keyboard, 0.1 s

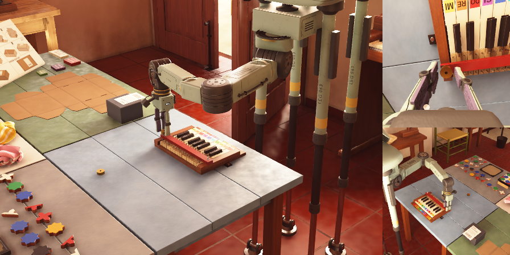R -133 934 1862, 0 100 0, 49 0 -87, 37. Base. Camera 999, -1 45 89, 100 3 0

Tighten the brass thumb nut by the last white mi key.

> q12
